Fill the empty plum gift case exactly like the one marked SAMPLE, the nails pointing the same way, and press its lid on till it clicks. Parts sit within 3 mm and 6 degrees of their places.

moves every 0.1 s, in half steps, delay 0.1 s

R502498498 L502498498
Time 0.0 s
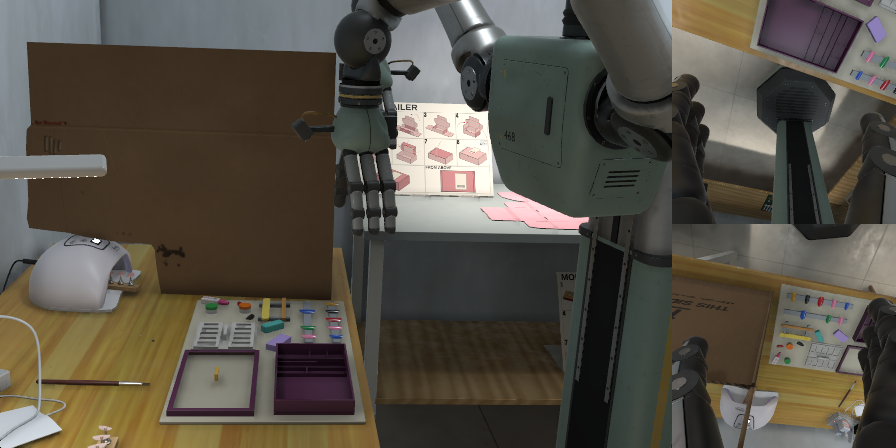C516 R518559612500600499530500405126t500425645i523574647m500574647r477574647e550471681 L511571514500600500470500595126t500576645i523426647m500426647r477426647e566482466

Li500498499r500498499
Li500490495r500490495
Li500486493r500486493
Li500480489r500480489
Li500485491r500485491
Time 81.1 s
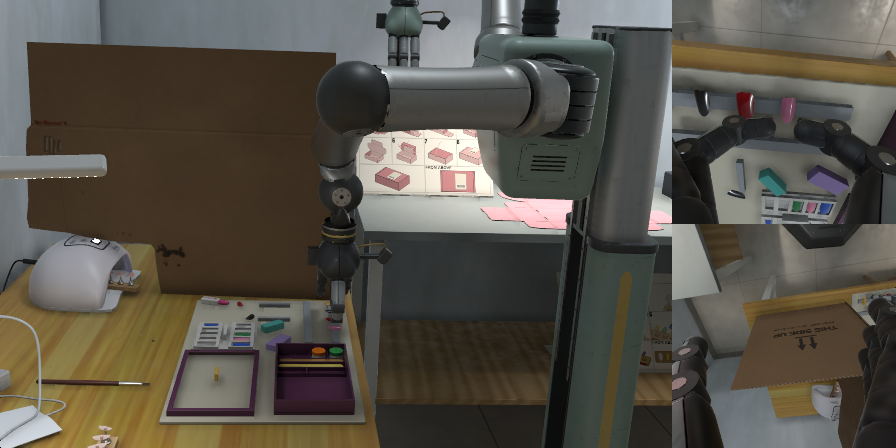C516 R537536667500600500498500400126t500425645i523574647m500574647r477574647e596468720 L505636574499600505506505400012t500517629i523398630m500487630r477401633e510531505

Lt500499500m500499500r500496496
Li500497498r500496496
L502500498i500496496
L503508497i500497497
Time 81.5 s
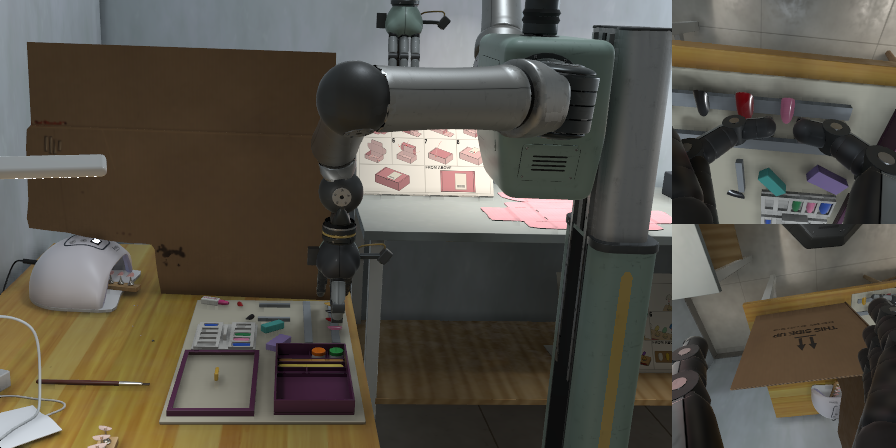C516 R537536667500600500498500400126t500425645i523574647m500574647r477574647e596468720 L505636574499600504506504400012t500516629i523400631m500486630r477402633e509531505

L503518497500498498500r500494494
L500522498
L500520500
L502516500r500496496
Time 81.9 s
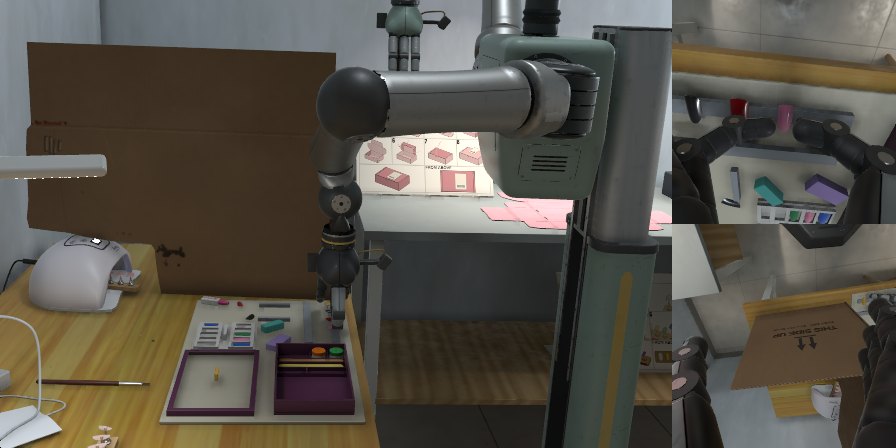C516 R537536667500600500498500400126t500425645i523574647m500574647r477574647e596468720 L505640573500600504507504400012t500516629i523398629m500486630r477401632e509534505

L502510500
L502504500
hold
Lt500500501m500501500
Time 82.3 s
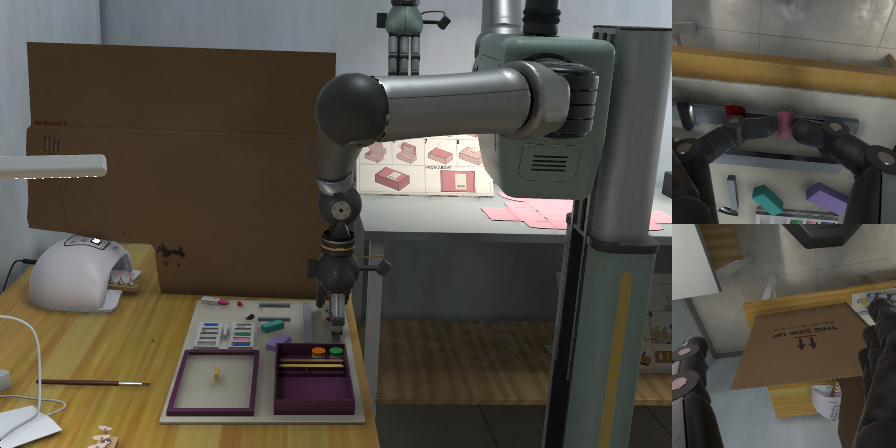C516 R537536667500600500498500400126t500425645i523574647m500574647r477574647e596468720 L505641573499600504507504400011t500515628i523397629m500486630r477402633e509535506

Lt500496501m500504500
hold
Lm500504500
Lt500497501m500504500
Lt500501500i500501501m500502499r500496497
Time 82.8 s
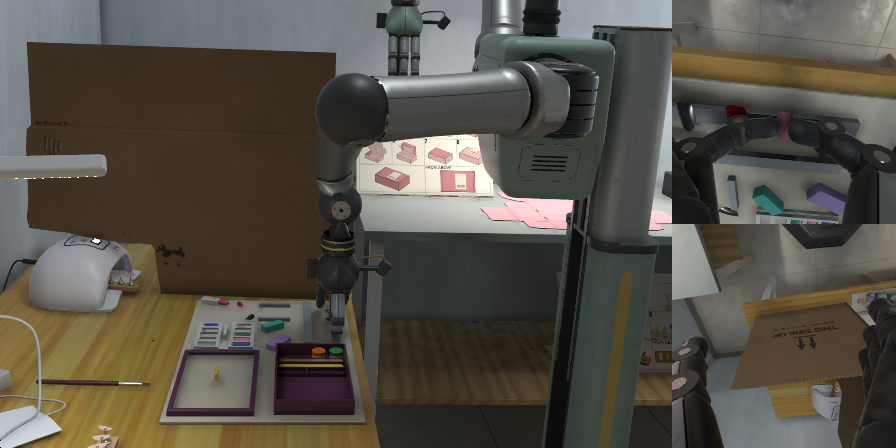C516 R537536667500600500498500400126t500425645i523574647m500574647r477574647e596468720 L505641574499600504507504400005t500512628i523397629m500489630r477402633e509535506

Li500505504r500499499
Lt500499500i500506505m500503499r500501500
Li500506505m500503499r500503502
Li500505504r500505504
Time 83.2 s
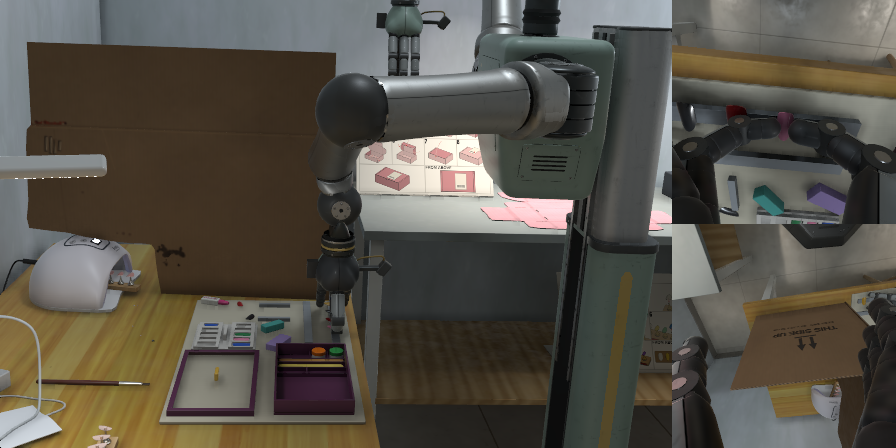C516 R537536667500600500498500400126t500425645i523574647m500574647r477574647e596468720 L505642574500600504507504400005t500512627i523402633m500490630r477402633e509535506

Li500506504r500505504
Lt500499500r500506504
L502494498
L498486498
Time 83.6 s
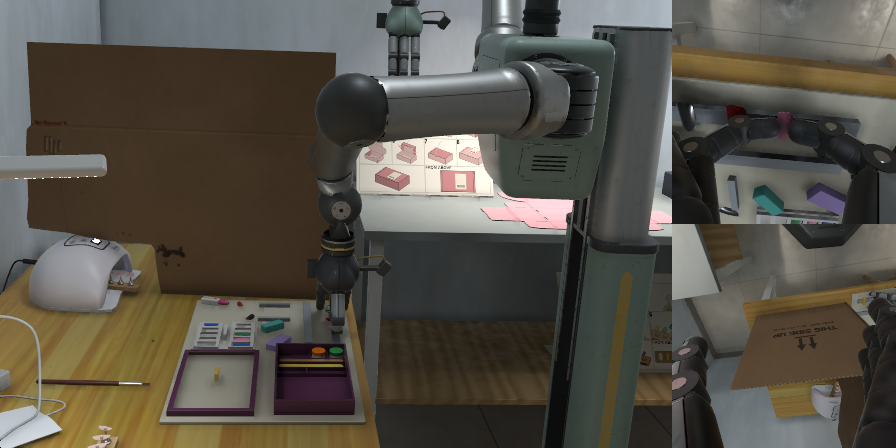C516 R537536667500600500498500400126t500425645i523574647m500574647r477574647e596468720 L505641574500600504507504400004t500512628i523408637m500490630r477408637e509535506

L484476498
L470472497
L448480494
L430490492e496484509
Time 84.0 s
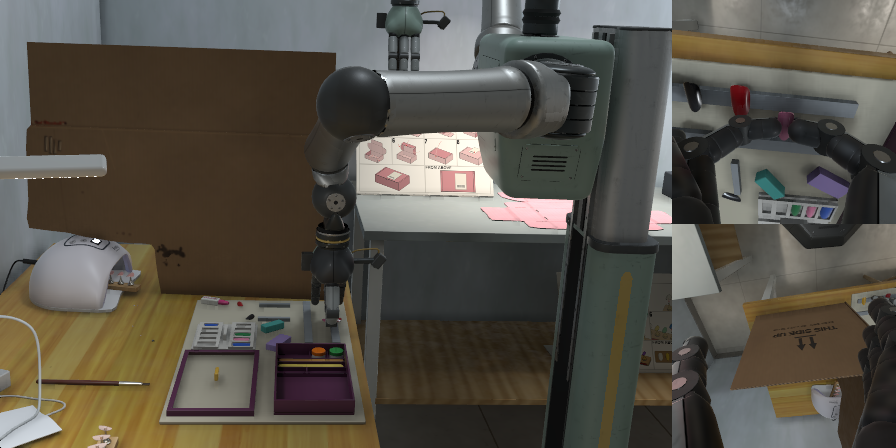C516 R537536667500600500498500400126t500425645i523574647m500574647r477574647e596468720 L501637573500600505507505400004t500512628i523409637m500490630r477409638e510532505

L418496492
L412498492
L410500492
L408498489
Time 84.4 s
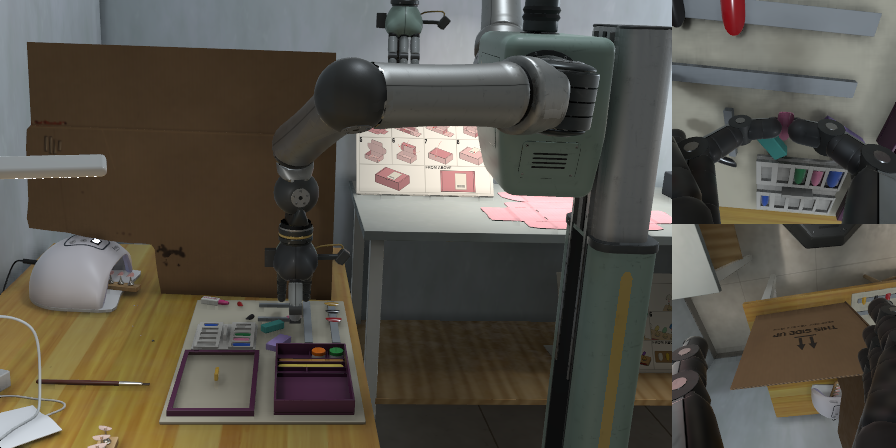C516 R537536667500600500498500400126t500425645i523574647m500574647r477574647e595467720 L482636571500600504507504400004t500512628i523409637m500490630r477409638e508530509

L412500490
L410500492e484498544
L415500493
L422498492
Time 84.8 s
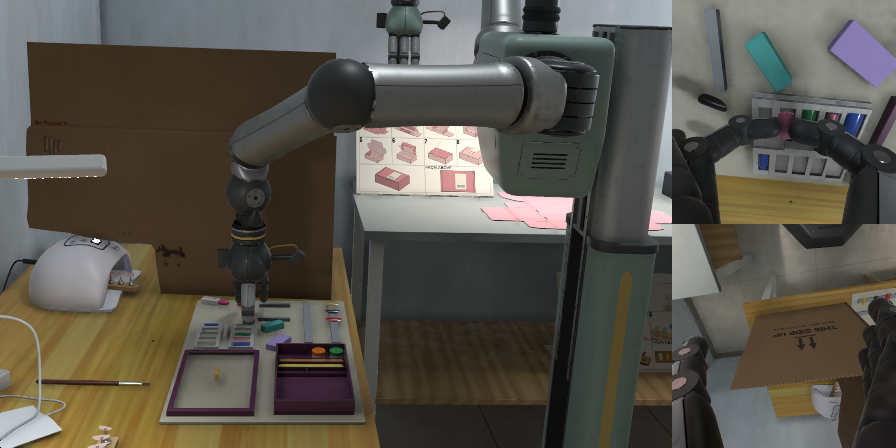C516 R537536667500600500498500400126t500425645i523574647m500574647r477574647e596468720 L462637569500600504507504400004t500512628i523409637m500490630r477409638e505531517

L442500493
L460500495
L480500496
hold
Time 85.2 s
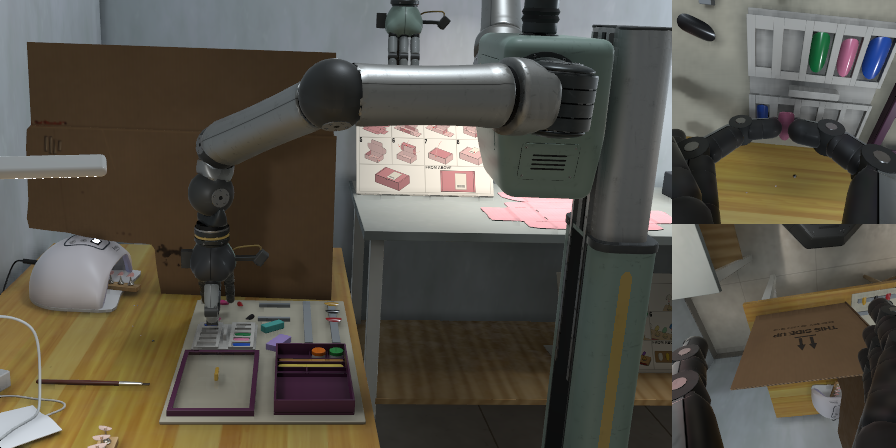C516 R537536667500600500498500400126t500425645i523574647m500574647r477574647e596468720 L450637568500600504507504400004t500512628i523409637m500491630r477409638e503532523

hold
hold
L502510502500502500500
L502522502500502498500i500501501m500501499
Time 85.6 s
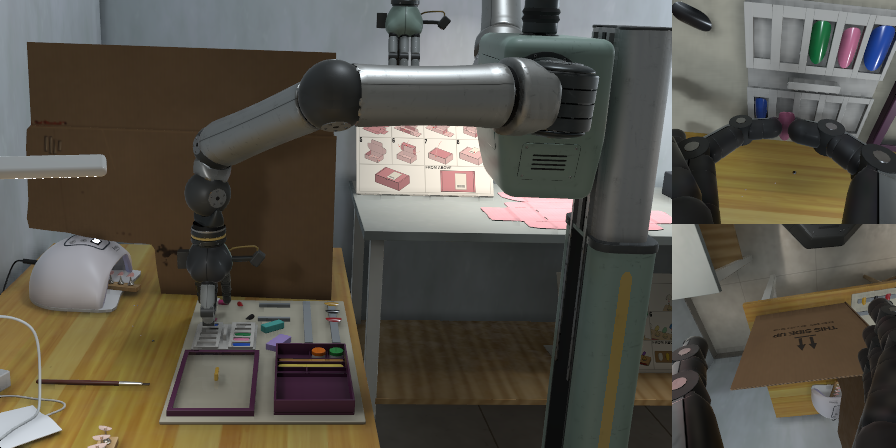C516 R537536667500600500498500400126t500425645i523574647m500574647r477574647e596468720 L450637568499600504507504400004t500512628i523409637m500491630r477409638e503532523

L502520500500502498500
L502510500
Lt500498499
hold
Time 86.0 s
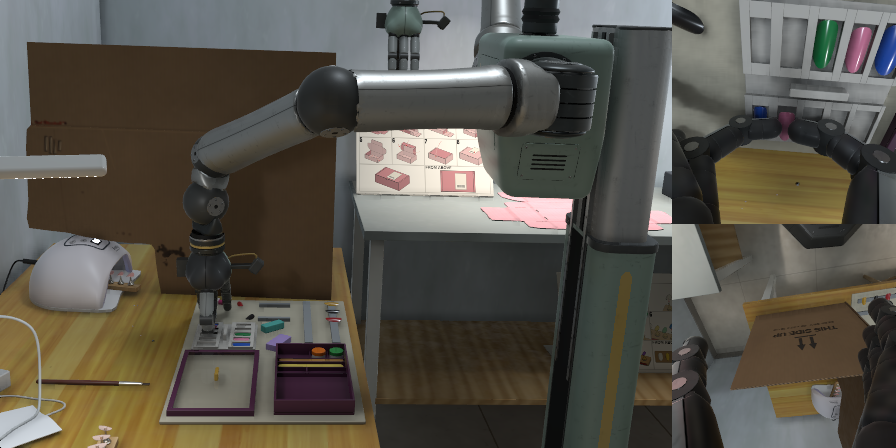C516 R537536667500600500498500400126t500425645i523574647m500574647r477574647e596468720 L450641568501600504505504400004t500512628i523409638m500491630r477409638e502535525

hold
hold
L501498496
hold
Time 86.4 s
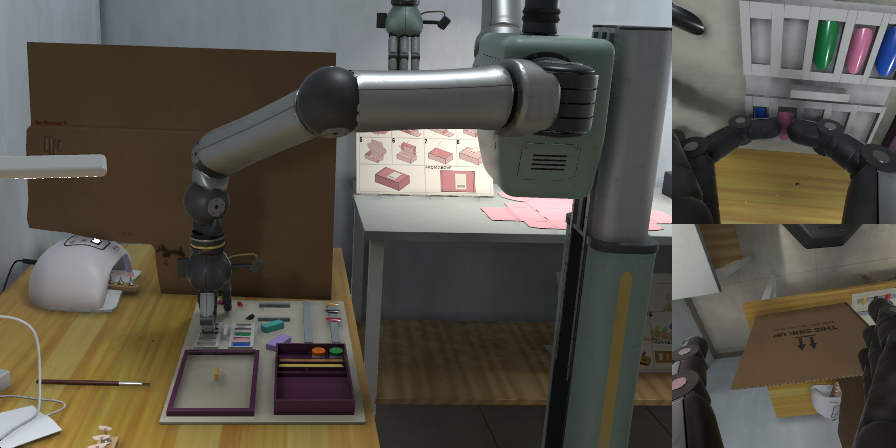C516 R537536667500600500498500400126t500425645i523574647m500574647r477574647e596468720 L450641568501600504505504400003t500512628i523410638m500490630r477409638e502534524

hold
hold
L504498499
hold
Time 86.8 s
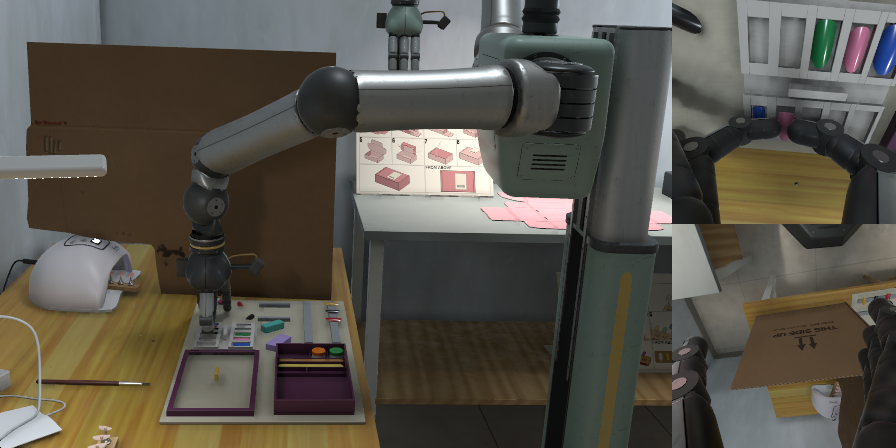C516 R537536667500600500498500400126t500425645i523574647m500574647r477574647e596468720 L450641568501600504505504400003t500512628i523410638m500490630r477409638e502534524

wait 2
Lt500499500m500501500
Lt500501500m500501500
Lm500499500
hold
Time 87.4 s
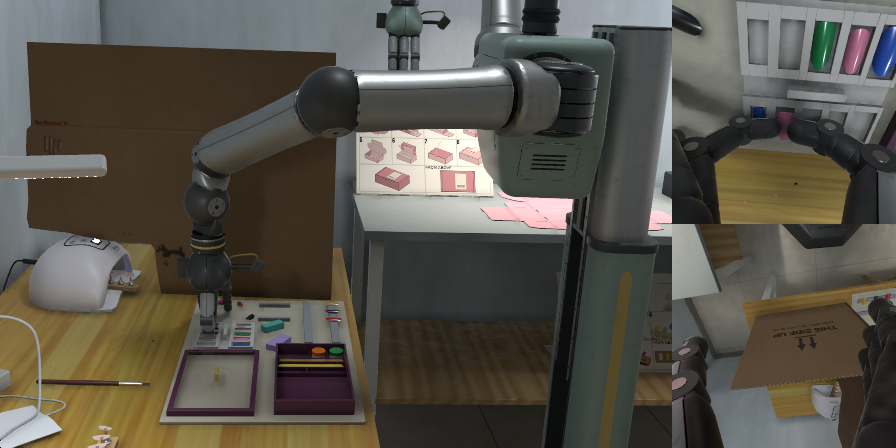C516 R537536667500600500498500400126t500425645i523574647m500574647r477574647e596468720 L450641568501600504505504400004t500512628i523410638m500491630r477409638e502534524

Lt500502500m500498500
Lm500498500
Lm500498500
Li500497498m500498500r500497498
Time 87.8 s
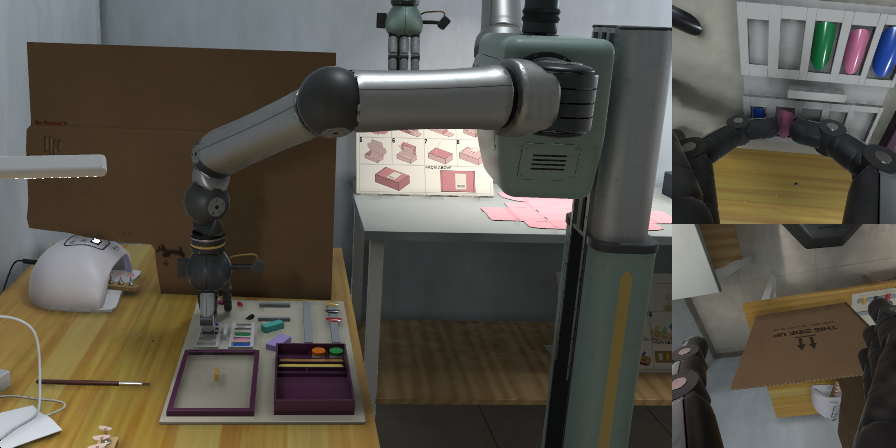C516 R537536667500600500498500400126t500425645i523574647m500574647r477574647e596468720 L450641568501600504505504400007t500514628i523410638m500488630r477409638e502534524

L502494498t500501500i500493495r500493495
L502488498t500501501i500491493r500492494
L502480498i500492494r500493495
L502474500i500494495r500494496
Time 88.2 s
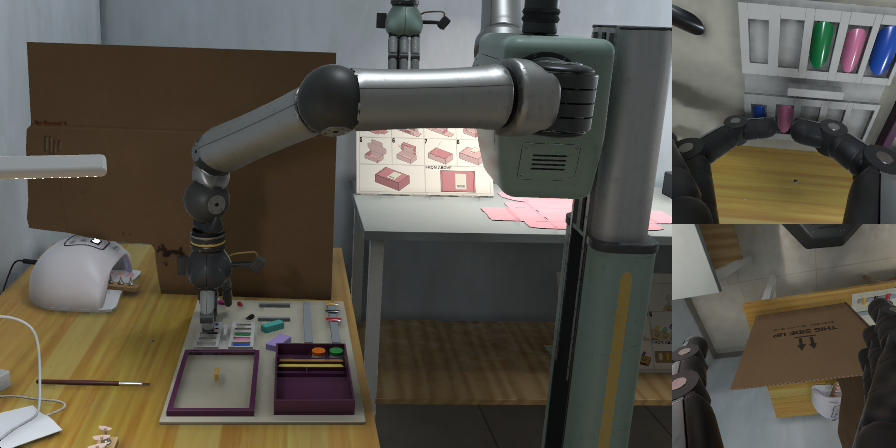C516 R537536667500600500498500400126t500425645i523574647m500574647r477574647e596468720 L450639568500600504505504400010t500514629i523402632m500487630r477402632e503533523

L502478500i500496497r500496497
L502488498
L502496498
Lr500498498
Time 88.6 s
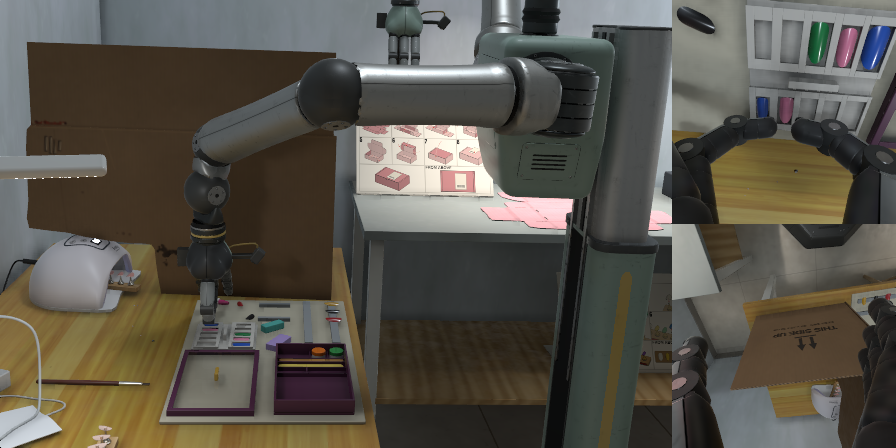C516 R537536667500600500498500400126t500425645i523574647m500574647r477574647e596468720 L450636568501600504505504400010t500515629i523397629m500487630r477399631e503532523

hold
L496498507499500504500
L489498520494500509500
L479498540489500514500
L466498560483500523500
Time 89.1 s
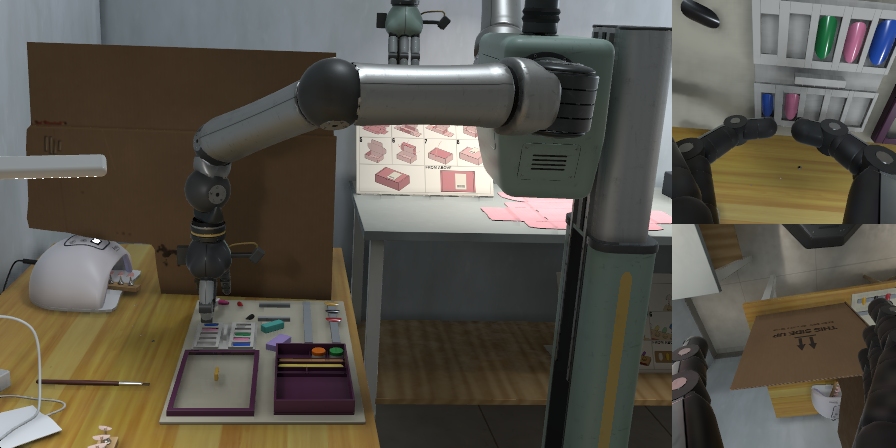C516 R537536667500600500498500400126t500425645i523574647m500574647r477574647e596468720 L448636571497600501505502400010t500515629i523398629m500487630r477399631e502532528

L465498564482500525500e489500586
L474498550485500519500e494500572
L483498529491500512500
hold
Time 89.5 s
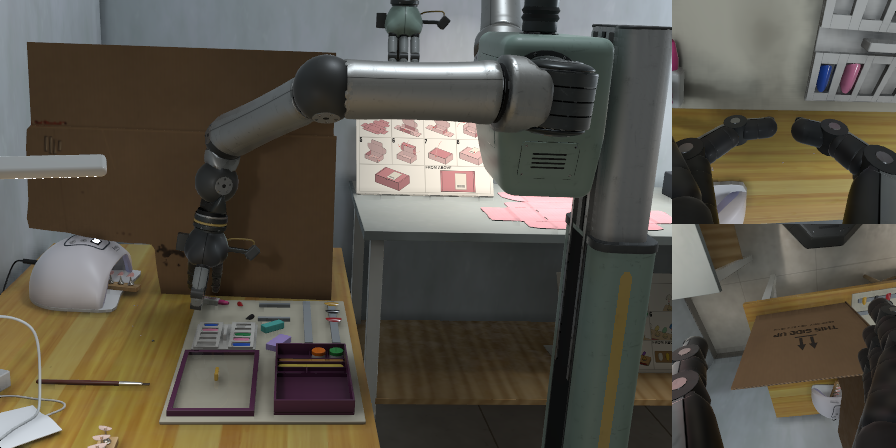C516 R537536668500600500498500400126t500425645i523574647m500574647r477574647e596468720 L441636582482598490506491401010t500515629i523398629m500487630r477399631e500532543

hold
hold
hold
L502510498
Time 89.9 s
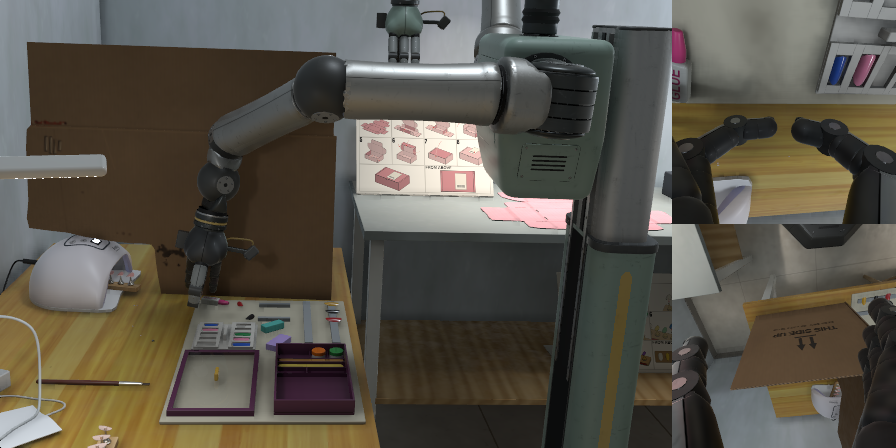C516 R537536667500600500498500400126t500425645i523574647m500574647r477574647e596468720 L440636583481598489506490401010t500515629i523398629m500487630r477399631e500532543

L505520497
L505518497500502500500
L501510494
L501506486
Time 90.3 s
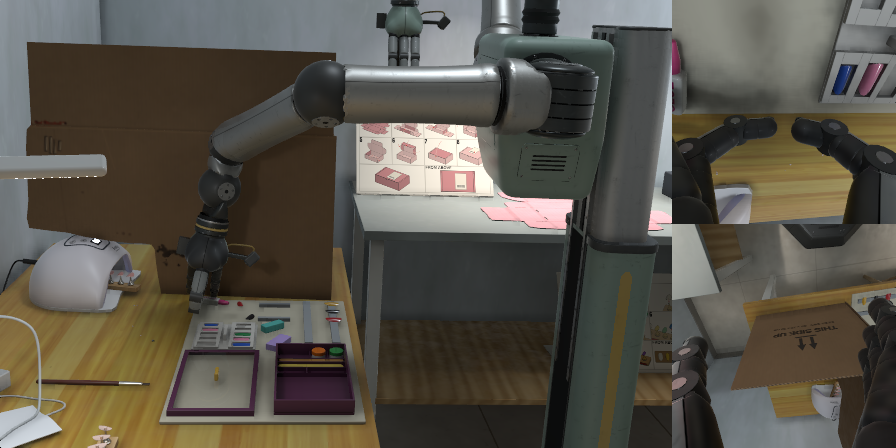C516 R537536667500600500498500400126t500425645i523574647m500574647r477574647e596468720 L441639583481598489505490401010t500515629i523398629m500487630r477399631e500534543

L503502476
L505500470i500499499
L503498468i500499499
L503498468
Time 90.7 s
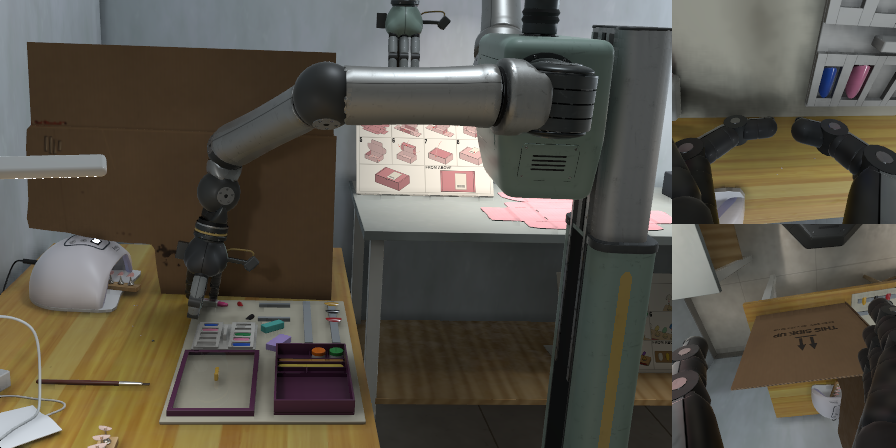C516 R537536667500600500498500400126t500425645i523574647m500574647r477574647e596468720 L441640578481598489505490401010t500515629i523396628m500487630r477399631e500534538

L504500472i500501501
L502500484i500499499
L501496494
L502490502i500499499
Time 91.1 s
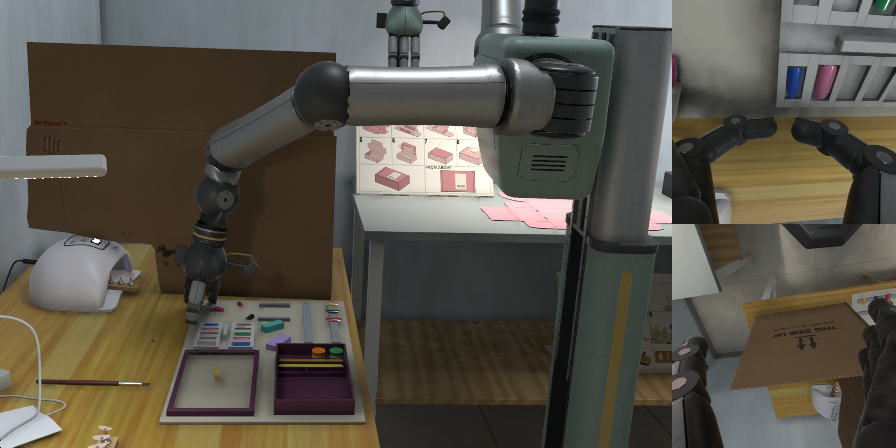C516 R537536667500600500498500400126t500425645i523574647m500574647r477574647e596468720 L441640574481598489505490401010t500515629i523396628m500487630r477399631e500533535

L506482510i500501501
L525480518
L546486523e501486496
L557494527e500488498
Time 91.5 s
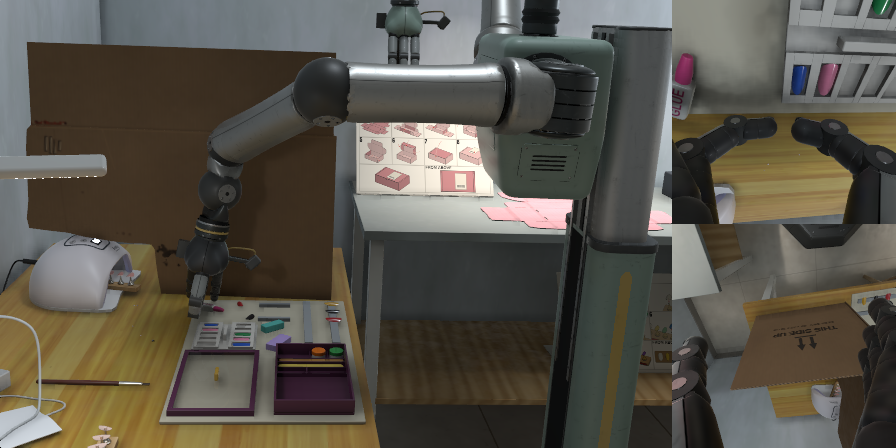C516 R537536667500600500498500400126t500425645i523574647m500574647r477574647e596468720 L444637576481598489505490401010t500515629i523397628m500487630r477399631e501531534

L555502527
L535502518
hold
hold
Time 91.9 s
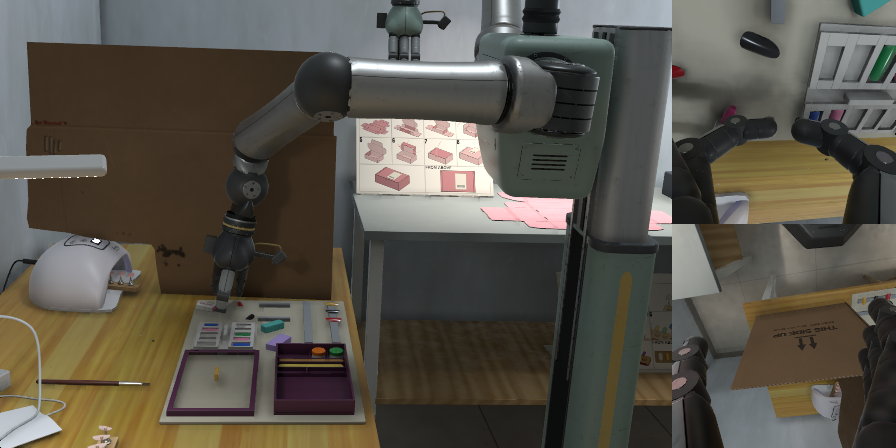C516 R537536667500600500498500400126t500425645i523574647m500574647r477574647e596468720 L453637581481598489505490401010t500515629i523397629m500487630r477399631e501530534

hold
L500506498
L500512500500498500500
L500512500
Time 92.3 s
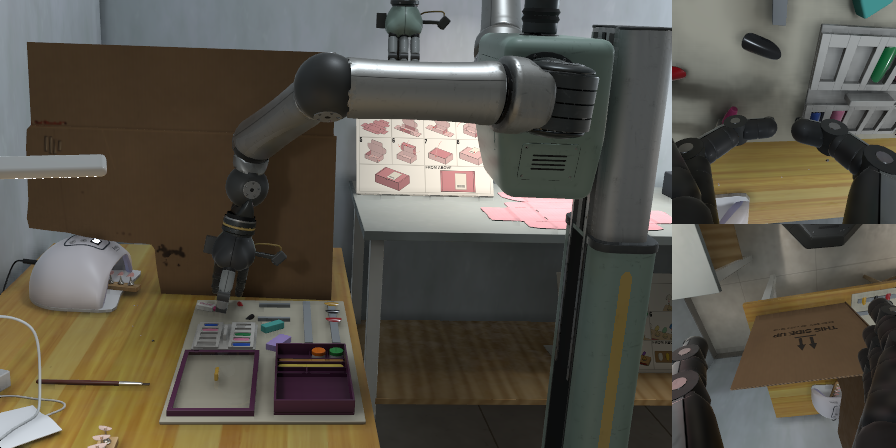C516 R537536667500600500498500400126t500425645i523574647m500574647r477574647e596468720 L453638581481598489506490401010t500515629i523397629m500487630r477399631e500531535

L503510497
L505504489
L506500481i500501501
L507498477
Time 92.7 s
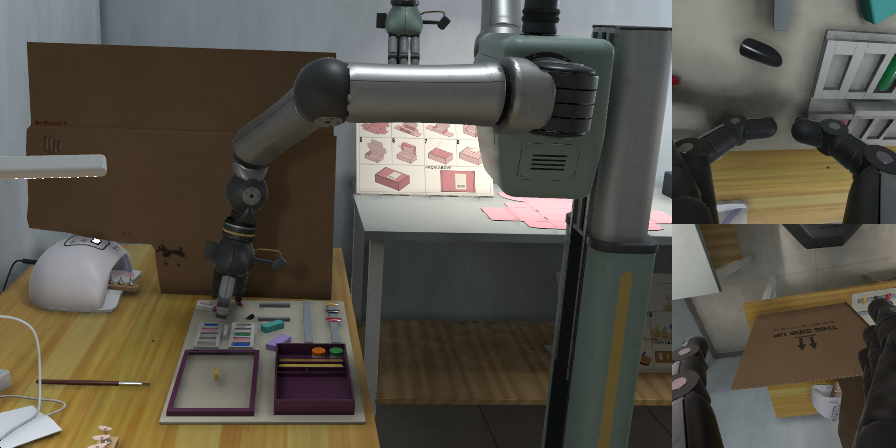C516 R537536667500600500498500400126t500425645i523574647m500574647r477574647e596468720 L453640580481598489506490401010t500515629i523396628m500487630r477399631e501532533

L509498477
L509500477
L509500479
L505498485500500500500i500501501
